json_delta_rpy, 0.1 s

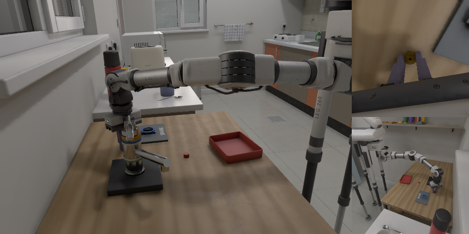R 818 -354 14, 0 1 -100, -96 -26 0, 22. Base. Camera 1010 450 413, -40 -85 -35, -89 44 -5

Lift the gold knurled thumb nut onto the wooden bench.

{"arm": {"grip": 0.36}}
